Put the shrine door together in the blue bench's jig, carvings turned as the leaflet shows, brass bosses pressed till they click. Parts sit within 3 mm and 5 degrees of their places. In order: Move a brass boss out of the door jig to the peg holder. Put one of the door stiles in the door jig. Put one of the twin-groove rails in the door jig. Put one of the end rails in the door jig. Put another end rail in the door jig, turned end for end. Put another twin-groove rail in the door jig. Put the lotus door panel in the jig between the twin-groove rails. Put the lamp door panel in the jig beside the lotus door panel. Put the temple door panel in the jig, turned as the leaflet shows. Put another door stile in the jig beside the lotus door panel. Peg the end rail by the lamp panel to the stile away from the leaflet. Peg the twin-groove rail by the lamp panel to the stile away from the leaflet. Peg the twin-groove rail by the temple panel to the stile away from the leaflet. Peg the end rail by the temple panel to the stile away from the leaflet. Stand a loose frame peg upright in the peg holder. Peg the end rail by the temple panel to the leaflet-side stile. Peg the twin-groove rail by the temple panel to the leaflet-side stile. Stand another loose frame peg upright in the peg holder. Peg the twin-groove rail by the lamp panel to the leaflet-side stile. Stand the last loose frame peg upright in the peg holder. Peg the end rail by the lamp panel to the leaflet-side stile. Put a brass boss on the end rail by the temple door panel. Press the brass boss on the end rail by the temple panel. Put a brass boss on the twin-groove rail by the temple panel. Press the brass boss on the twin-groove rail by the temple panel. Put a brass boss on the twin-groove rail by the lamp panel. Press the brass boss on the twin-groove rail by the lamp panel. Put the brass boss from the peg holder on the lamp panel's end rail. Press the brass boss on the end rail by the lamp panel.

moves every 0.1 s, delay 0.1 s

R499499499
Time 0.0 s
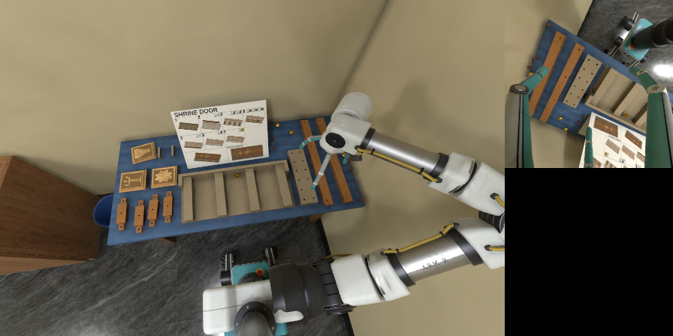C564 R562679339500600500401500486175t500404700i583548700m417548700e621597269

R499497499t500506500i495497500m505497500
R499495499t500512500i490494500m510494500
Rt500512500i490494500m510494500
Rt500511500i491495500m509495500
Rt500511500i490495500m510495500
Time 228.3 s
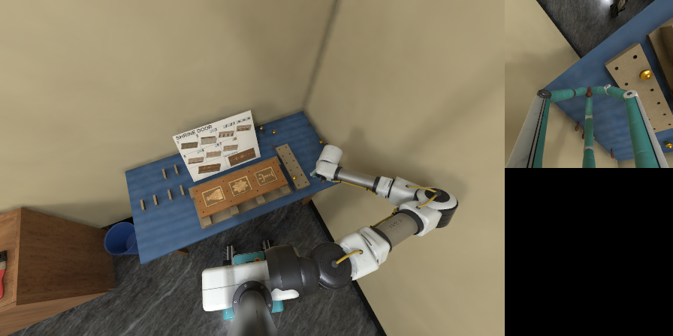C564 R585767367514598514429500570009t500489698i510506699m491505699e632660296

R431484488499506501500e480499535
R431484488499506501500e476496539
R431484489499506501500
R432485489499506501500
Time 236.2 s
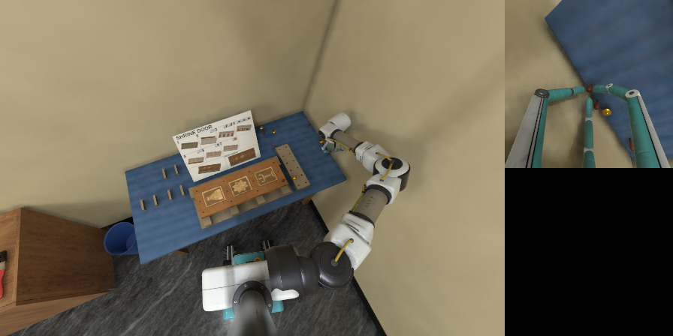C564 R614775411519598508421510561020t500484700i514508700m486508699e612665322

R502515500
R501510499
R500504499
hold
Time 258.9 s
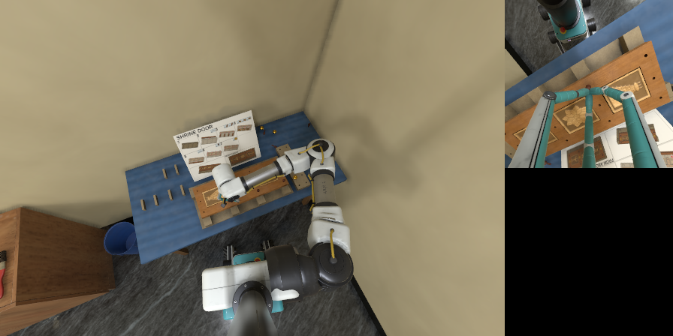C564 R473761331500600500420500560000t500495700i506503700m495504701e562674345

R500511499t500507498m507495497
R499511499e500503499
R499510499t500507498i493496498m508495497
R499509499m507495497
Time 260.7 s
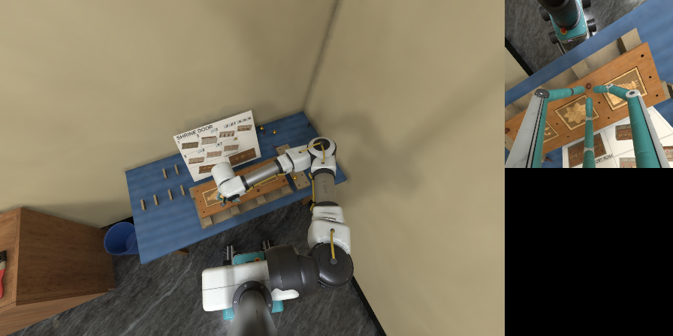C564 R473758331500600500420500560020t500484700i514508699m486508700e562672346

hold
B502498505
B509496518
B518493536
B526491551
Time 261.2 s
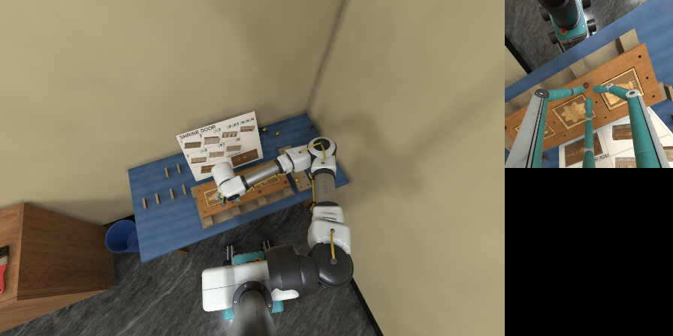C564 R473758332500600500420500560020t500484700i514508699m486508700e563672347

B530489558
B530490558
B525491550
B518494536
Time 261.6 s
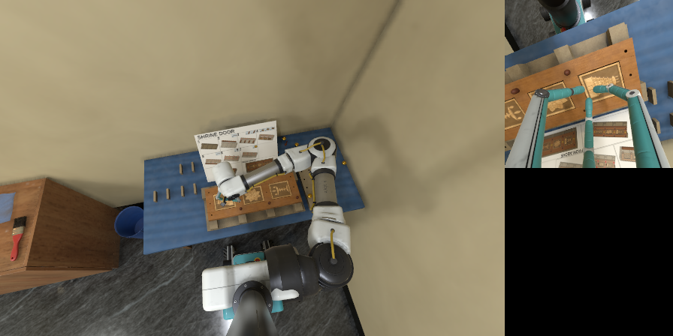C565 R473758331500600500420500560020t500484700i514508699m486508700e562672345

B508497517
hold
hold
hold
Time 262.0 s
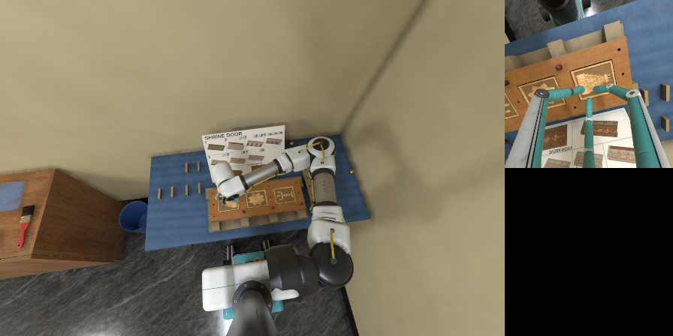C564 R472758331500600500420500560020t500484700i514508699m486508700e561672346

hold
hold
hold
hold
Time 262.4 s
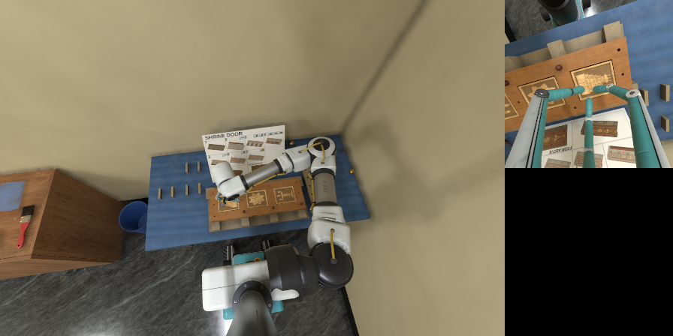C564 R473758331500600500420500560020t500484700i514508699m486508700e562672346

hold
R510500505
R523500510501501499500
R538501518501502499500
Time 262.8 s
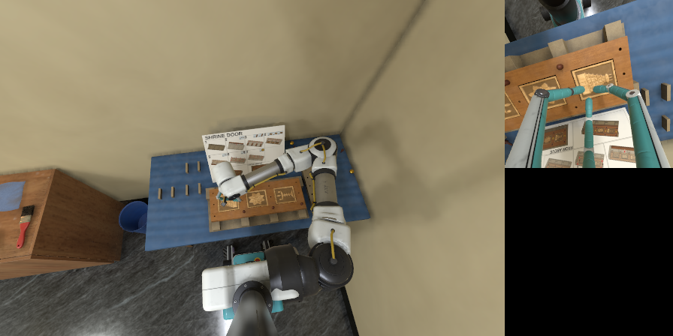C564 R476758333500600500420500561020t500484700i514508699m486508700e566671345

R548501523501502499500
R556502527501503498500
R560502528502503498500e554489482
R561502528502503498500
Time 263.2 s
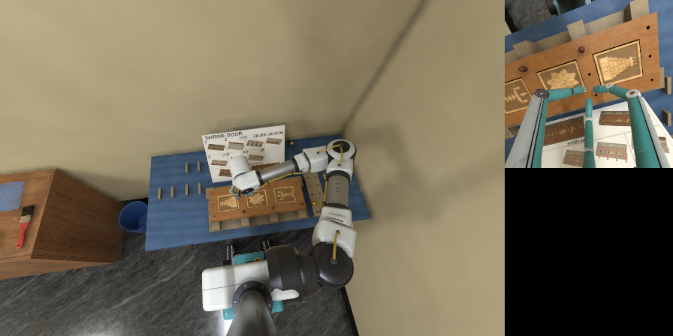C564 R494759342502600501422500563020t500484700i514508699m486508700e583669341

R561501529502502498500
R561501529502502498500
R561502530502503498500
R561502530502503498500
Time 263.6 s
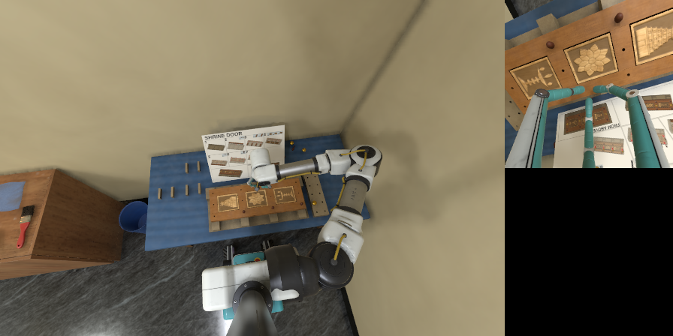C564 R515760353503600503424500565020t500484700i514508699m486508700e600666332

R561502530502503498500e539491472
R561502529502502497500e535490473
R561501529502503497500e532491473
R561501529e528494474
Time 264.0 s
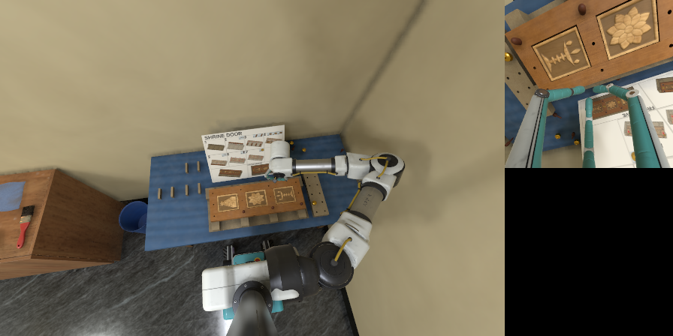C564 R533761362505600505426501567020t500484700i514508699m486508700e609664325

R561501530502503498500e526496474
R561502529502503498500e523496476
R561502529502503498500e520496478
R561501529502503498500
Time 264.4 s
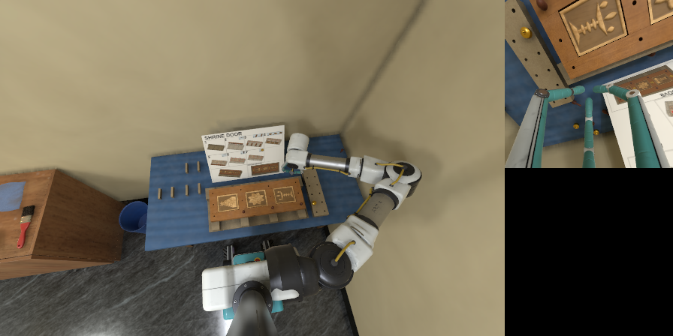C564 R557762374507600506429501570020t500484700i514508699m486508700e620662315

R561501530502502498500
R561501530502502498500
R561502529502503498500
R562501529502503497500e506498492
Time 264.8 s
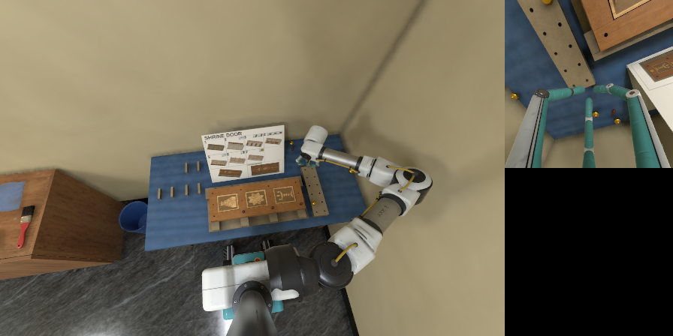C564 R578763385509599508431501572020t500484700i514508699m486508700e624661310

R561501529502503497500e503498496
R561500530503503498500e502499498
R561501529502503498500e499502501
R561501530503502498500e497503504
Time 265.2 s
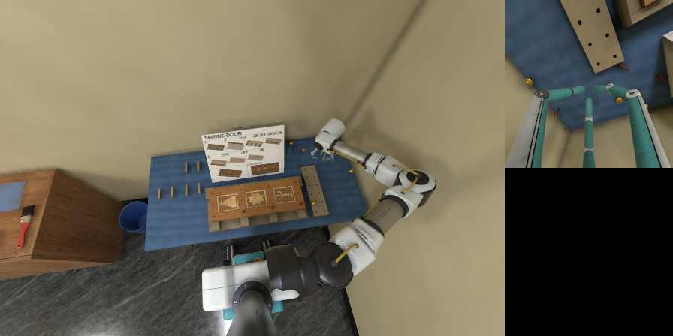C564 R599764396512599509433501575020t500484700i514508699m486508700e625660309

R561501530502502498500e493504509
R560504529502503497500e490506511
R558507528502503497500e486510516
R550512525503503497500e484512518
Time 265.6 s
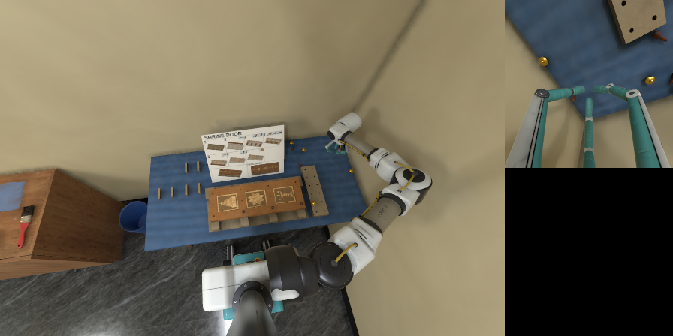C564 R620766407514598511436501577020t500484700i514508699m486508700e622662312

R542518520e481513520
R529522514e481516518
R518521509502501499500
R508515504
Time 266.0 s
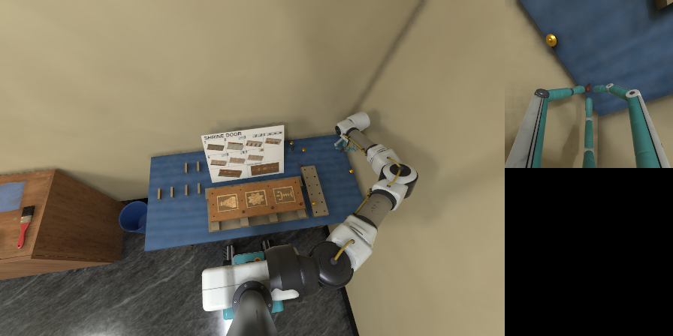C564 R632773413515598512437500578020t500484700i514508699m486508700e616667318

hold
hold
R498498498500500499500
hold
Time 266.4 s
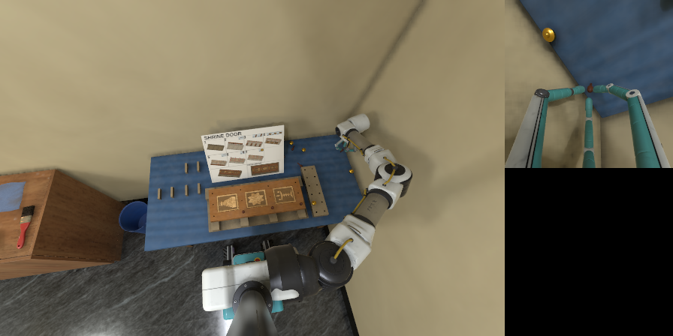C564 R633775414516598513438500578020t500484700i514508699m486508700e615668318

hold
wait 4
R498497498
hold
hold
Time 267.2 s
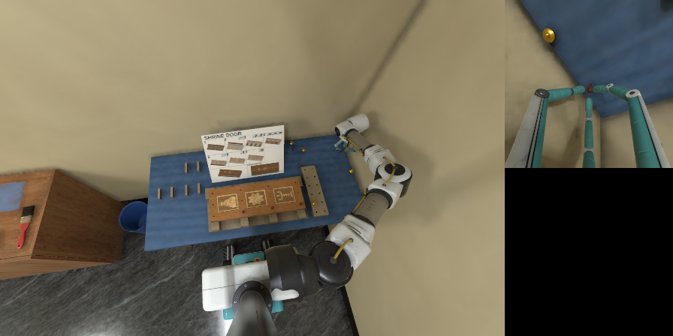C564 R633775414516598512438501578020t500484700i514508699m486508700e615668318

hold
R499505500
R499511502
R499516502
R501514501
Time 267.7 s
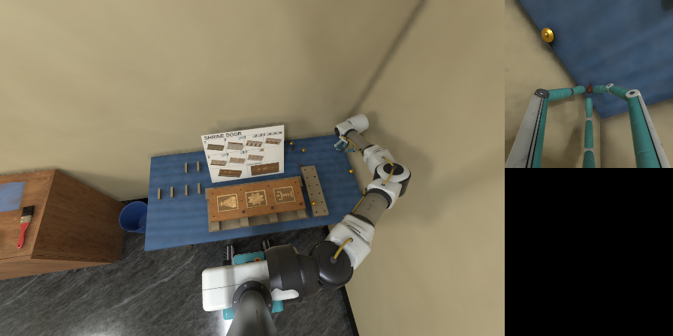C564 R633777414516598512438501578020t500484700i514508699m486508700e613670320

R501510499
R500503499501500500500
hold
Rt500503500i498499500m503498500
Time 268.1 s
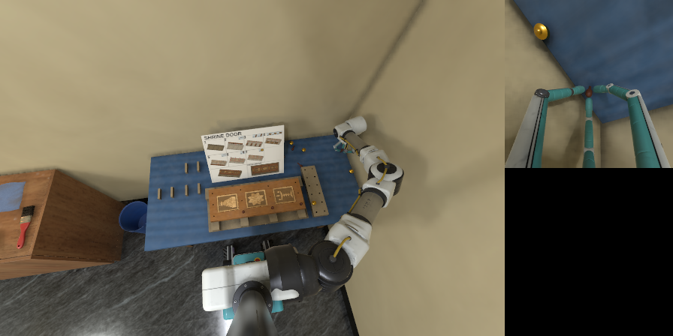C564 R634781415516598513438500578020t500484700i514508699m486508700e612672321

Rt500505500i496498500m505497500
Rt500505500i496498500m505497500
Rt500505500i496498500m505497500
Rt500502499i498498499m503498498
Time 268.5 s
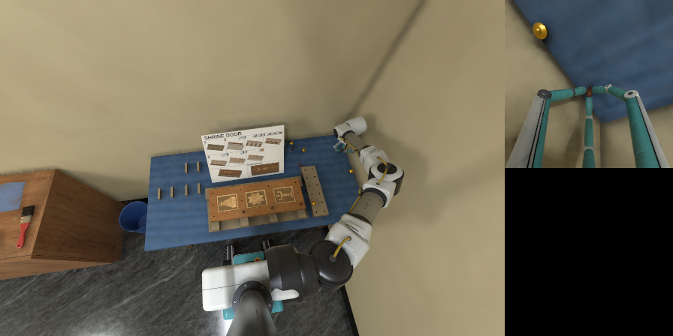C564 R634781415516598513438500578012t500488700i512507700m490506700e612672321

Rt500507497i491494496m510494495
Rt500512495i485491493m516491493
Rt500514495i482490493m517490493
hold
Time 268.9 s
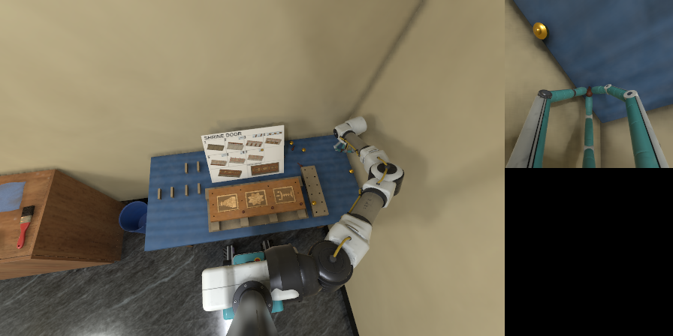C564 R634781415516598513438500578009t500489699i511506699m491505699e612672321

hold
R496490496
R491481492
R479475481
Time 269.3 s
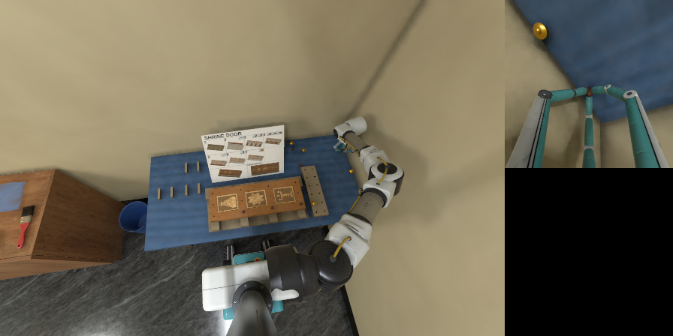C564 R633780414516598513438500578009t500489699i510506699m491505699e614670319

R465474470
R456476460e528481471
R451476457
R450477456499500501500
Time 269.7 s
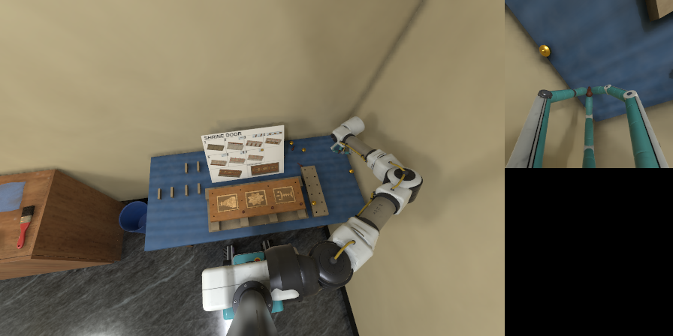C564 R624773407517598513438500578009t500489699i510506699m491505699e621665312

R450477456
R450477457
R449478457
R448479459499500501500
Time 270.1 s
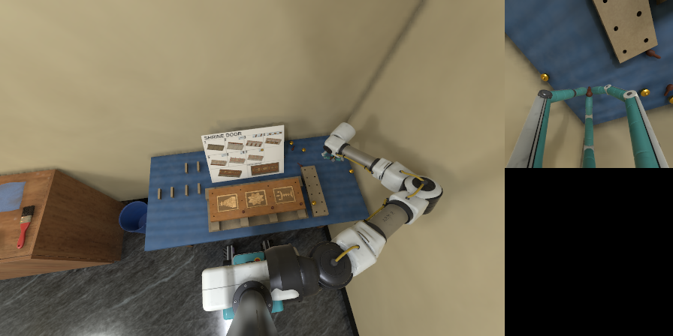C564 R605765390516598513438500578009t500489699i510506699m491505699e629661301

R447481460
R444485462e501496499
R442489463
R440492466
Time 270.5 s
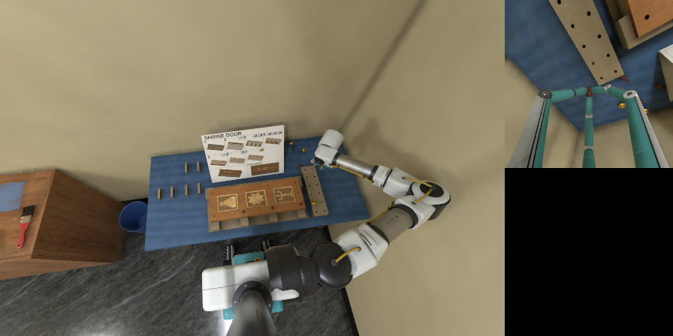C564 R587759377516598513438500578009t500490699i510506699m491505699e630660300

R439495468499500501500
R438497469
R438498470e483504525
R438499470e480503528
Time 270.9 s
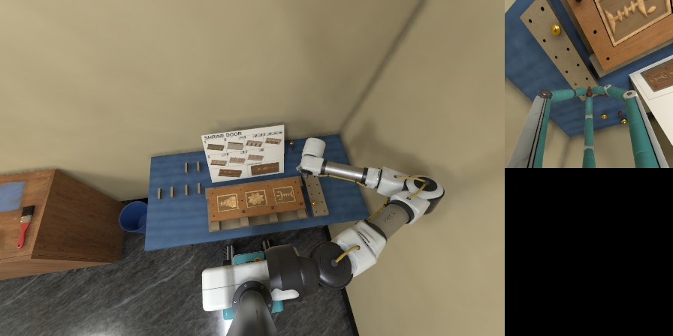C564 R567757366515598512438500578009t500490699i510506699m491505699e626661307

R438499470
R437499470
R437499470499500501500
R437499471
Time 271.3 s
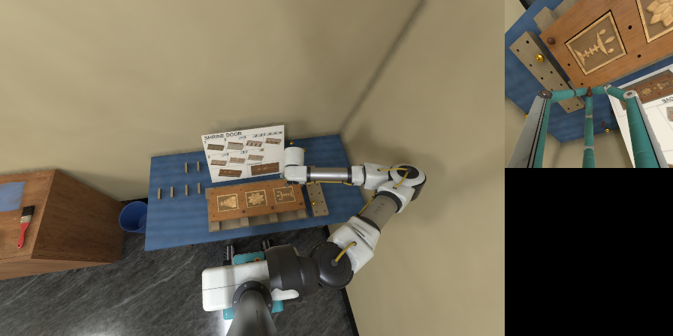C564 R546757356515598512438500578009t500490699i510506699m491505699e616664319

R438499470e461509534
R438499470i483489492m515491494e455509535
R437498470e452509534
R437499470499500501500e448512531
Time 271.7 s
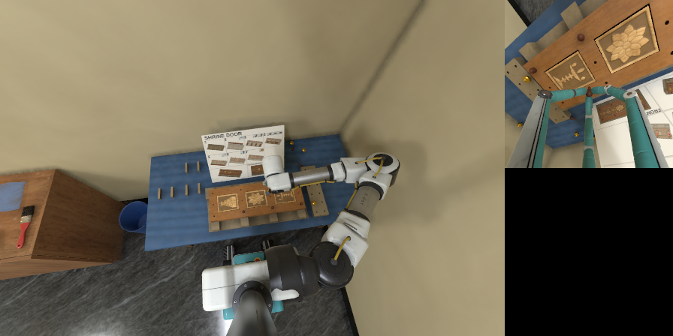C564 R525757346515598512438500578009t500489699i510506699m491505699e600667332

R437499470e444511529
R438499470
R438499470
R438499471
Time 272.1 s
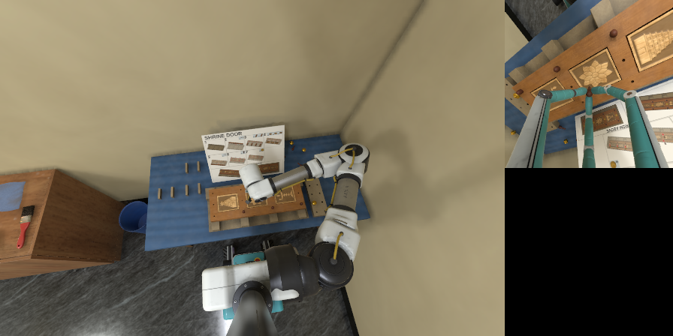C564 R504757336514598511438500578009t500489699i510506699m491505699e580671341

R438499470
R438499470500500501500
R437499470
R437499470e433508503
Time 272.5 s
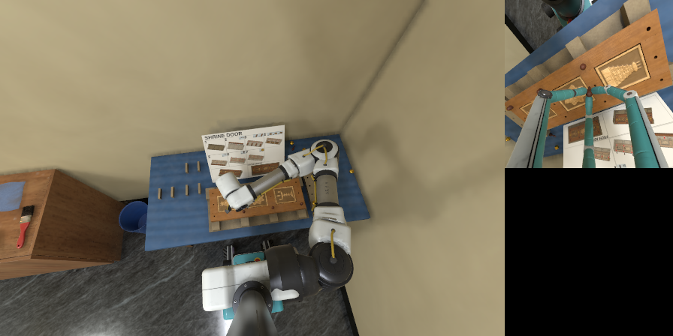C564 R484757326514598511438500578009t500489699i510506699m491505699e557676345

R438499470
R440500471
R445502473
R456506479
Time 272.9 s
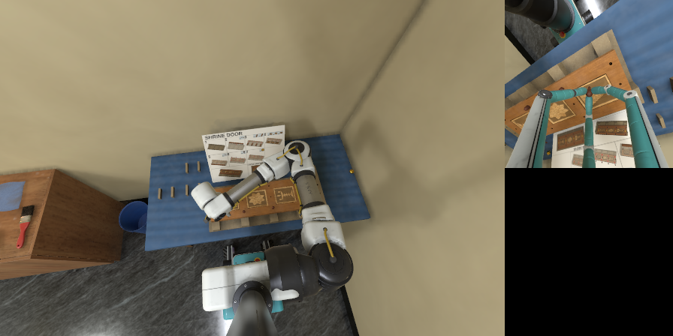C564 R466757318514598511438500578009t500489699i510506699m491505699e539678345

R469508485
R483507492
R492503496
hold
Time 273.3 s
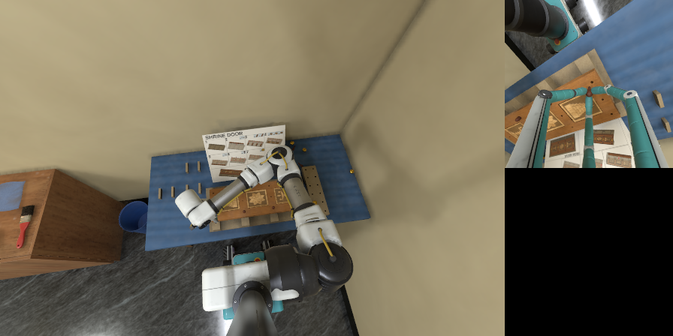C564 R454760312514598511438500578009t500489699i510506699m491505699e527681342

hold
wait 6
R499500499
R500501499
hold
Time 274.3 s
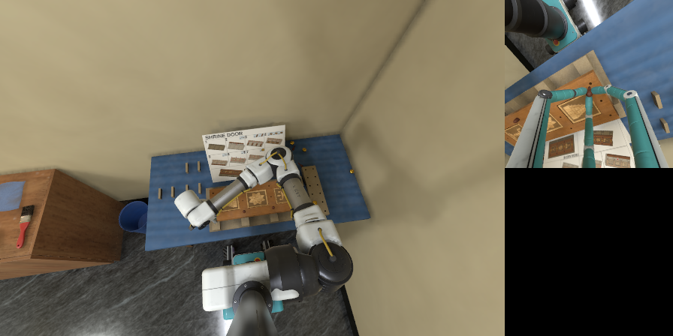C564 R453760312513599511438500578009t500489699i510506699m491505699e527681342

hold
hold
R500505499498500504500
R501509500497500507500
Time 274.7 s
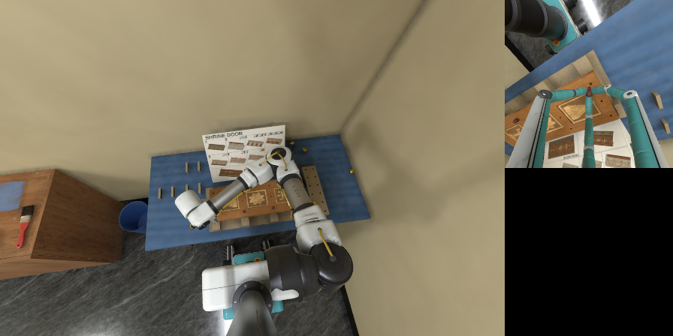C564 R453761312512599510438500578009t500489699i510506699m491505699e528681342

R502511500
R501509499499500504500
R499508498
R499507499
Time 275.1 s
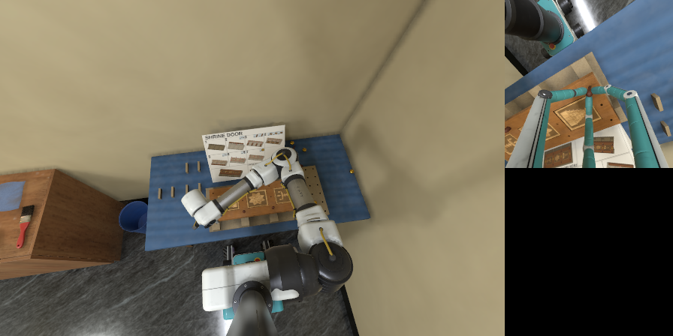C564 R453764312506599508438498578009t500489699i510506699m491505699e532684342

hold
R499502499
hold
hold
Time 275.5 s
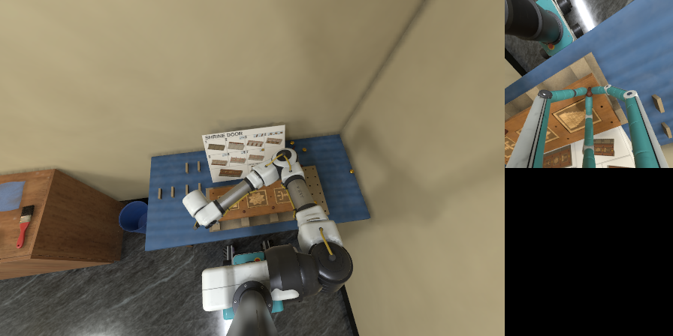C564 R453766312506599508438498578009t500489699i510506699m491505699e532685342

hold
R499503499
R499507499
R499510499
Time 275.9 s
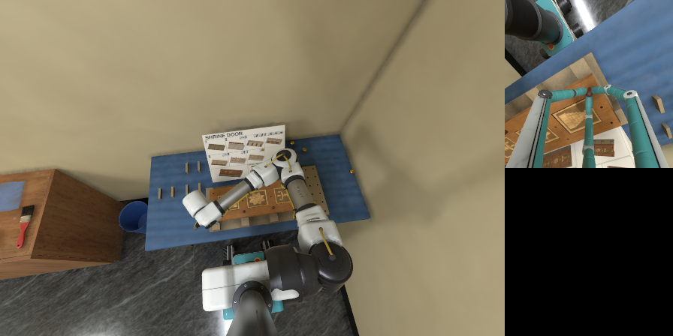C564 R453767312506599508438498578009t500489699i510506699m491505699e532686342

R500510499i482489491m514490494
R500507499
hold
hold
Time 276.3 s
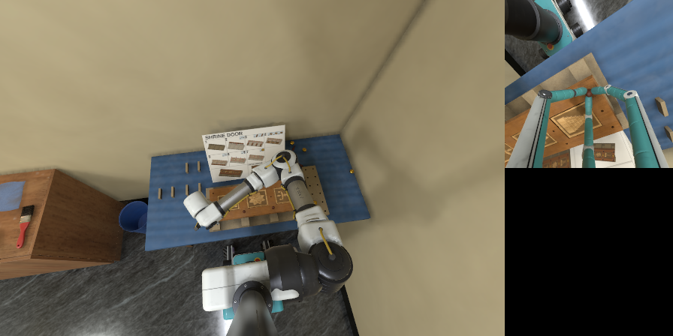C564 R453769312506599508438498578009t500489699i510506698m491505699e532687341

Rt500509497i487492495m511493496
Rt500503499i496497499m504498499
Rt500499500i501500500m499500500
Rt500499500i501501500m499500500
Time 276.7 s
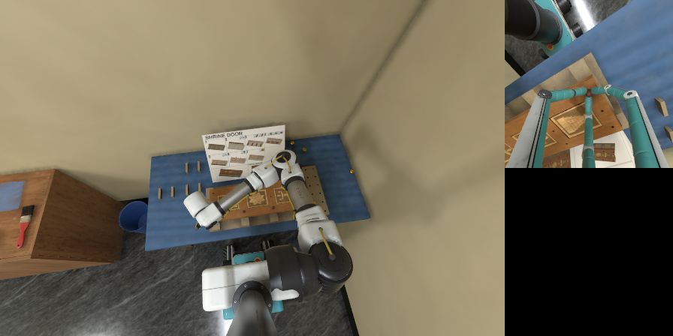C564 R453769312506599508438498578011t500488699i510506699m490505700e533687341

Rt500498500i502501500m499501500
Rt500498500i502501500m498501500
Rt500497500i502501500
Ri502501500
R499499499i503501500
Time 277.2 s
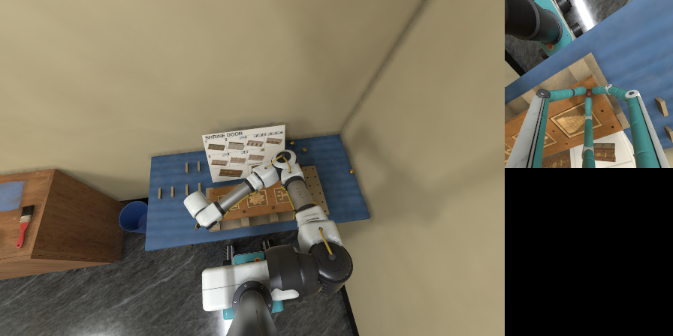C564 R453769312506599508438498578015t500486699i512507698m487506700e533687341

R499490498t500498501i503501501
R500481498t500495501i505502501m497502500
R512476505500502500500t500495501m496503500e515485507
R527479513499505501500t500497500i502501501e533484509
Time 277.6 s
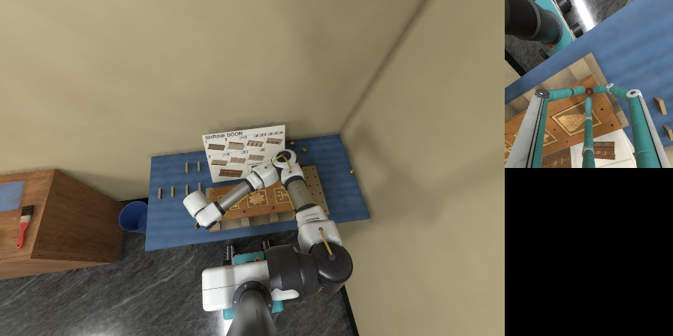C564 R454766312506599508438498578022t500482699i516509699m486507700e534685342

R543485523499509501500t500499500
R554492528499511502500m499501500
R560497530499511502500
R561498531499511502500
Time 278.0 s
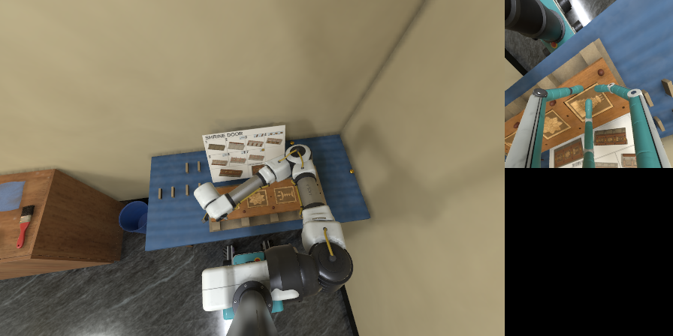C564 R466762318505600507445497583026t500481700i517510700m483509700e548682344

R561499531499510501500
R560499532499510501500
R561499532499510501500e571487481
R561499532499511501500e569485477
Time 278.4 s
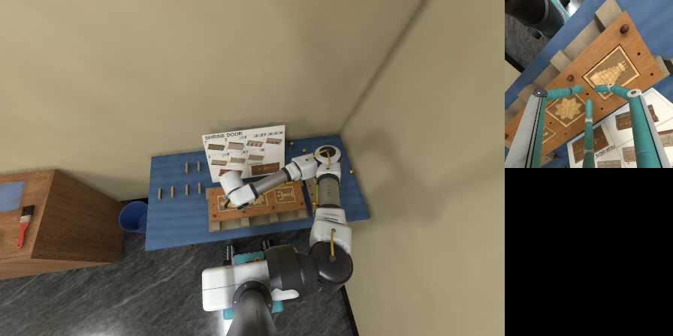C564 R489761331503600504457497590026t500481700i517510700m483510700e579679340

R561499531499511501500e566486473
R561499531499510502500e562486469
R561499531499510502500e558486467
R561499532499510502500e553484466
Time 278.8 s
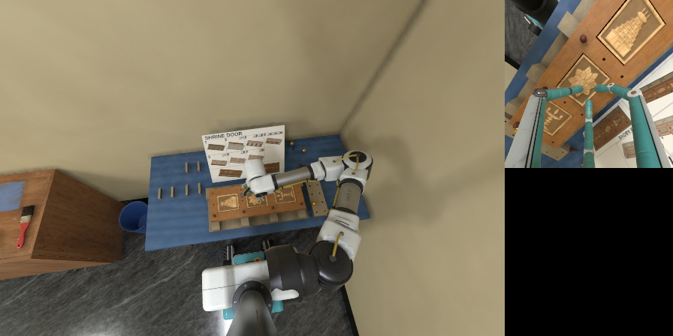C564 R509762342501600502468498595026t500481700i517510700m483510700e601674330

R561499532499510501500
R561498532500510501500
R561498532500510501500
R560499533499511501500
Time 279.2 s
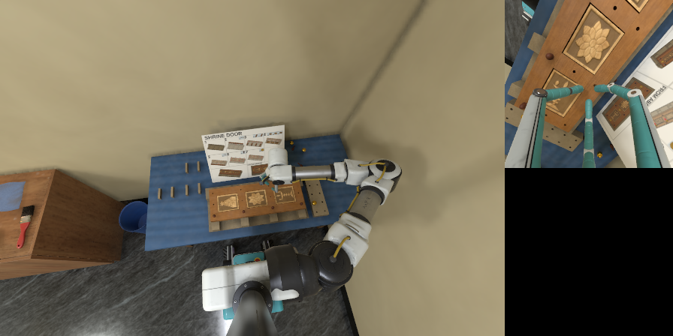C564 R530761353499600501480499598026t500481700i517510700m483510700e615669319

R558499537499511502500
R553499543499511502500
R545499550499511502500e506493494
R537499556499511501500e496495506
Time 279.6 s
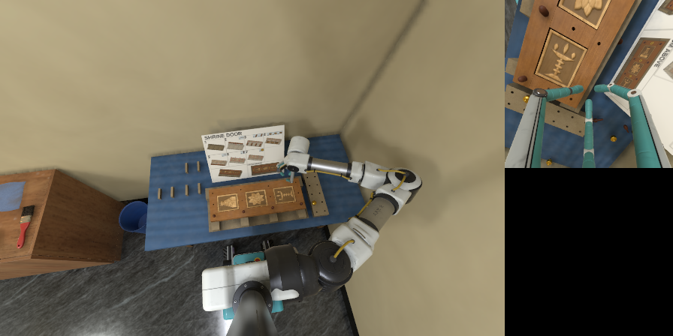C564 R549762367497600500493500600026t500481700i517510700m483510700e621667313

R527498562500511501500e486497517
R520498565500511501500
R515498567500510502500
R513500567500510502500
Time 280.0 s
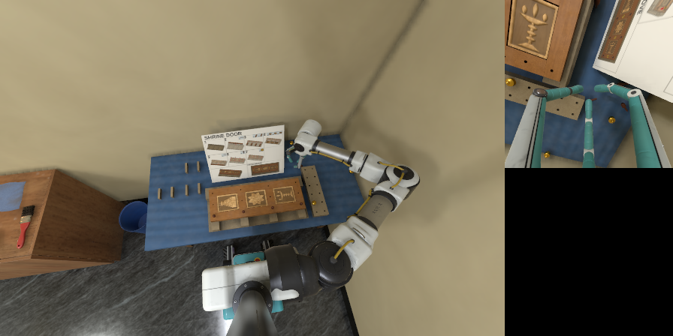C564 R558762389495600499506502600026t500481700i517510700m483510700e615667320

R511507565500511502500
R510516561500512501500
R506531549500512501500e454519530
R503544535500512501500e456524524
